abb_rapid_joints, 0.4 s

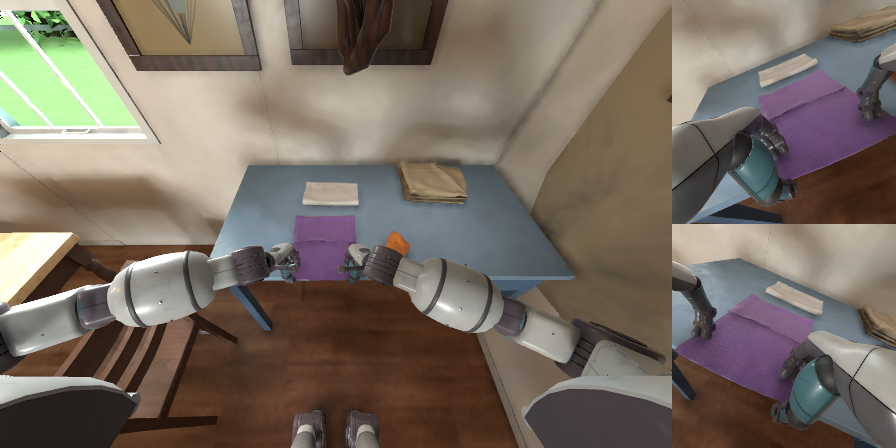R joints 32 43 -62 122 16 -71 73, 479 -50 832, -8 21 -97, 100 1 -8, 44, tips 21 26 153, 30 90 155, 6 90 154. L joints 42 57 -74 123 19 -60 81, 483 148 833, -7 -20 -98, -100 -2 7, 44, tips 21 -26 153, 30 -90 155, 6 -90 154. Torso joints 569. Base. Head 0 50. Camera 104 0 1544, 64 0 -77, 0 -100 0
T_ROB_R: MoveAbsJ [32.5,42.6,-62.4,122.2,15.8,-71.4,73.3], vmax, fine, tool0;
T_ROB_R: g_MoveTo 44.0;
T_ROB_R: Set_thumb [20.7,25.9,153.3];
T_ROB_R: Set_index [30.0,90.4,154.7];
T_ROB_R: Set_middle [5.9,90.2,154.4];
T_ROB_L: MoveAbsJ [42.2,57.0,-73.7,123.5,19.3,-60.3,81.4], vmax, fine, tool0;
T_ROB_L: g_MoveTo 43.8;
T_ROB_L: Set_thumb [20.9,-25.8,153.0];
T_ROB_L: Set_index [30.1,-90.0,154.5];
T_ROB_L: Set_middle [5.8,-90.1,154.3];
Set_torso [568.7];
Set_base [0.0,0.0,0.0];
Set_head [-0.1,50.0];

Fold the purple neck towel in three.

T_ROB_R: MoveAbsJ [32.0,42.2,-62.6,121.4,15.0,-70.7,73.4], vmax, fine, tool0;
T_ROB_R: g_MoveTo 44.2;
T_ROB_R: Set_thumb [20.9,25.7,153.3];
T_ROB_R: Set_middle [5.9,90.6,154.3];
T_ROB_L: MoveAbsJ [41.5,56.5,-73.8,122.7,18.4,-59.9,81.6], vmax, fine, tool0;
T_ROB_L: g_MoveTo 44.0;
T_ROB_L: Set_thumb [20.9,-25.4,153.0];
Set_base [0.1,0.0,0.0];
Set_head [0.0,50.0];
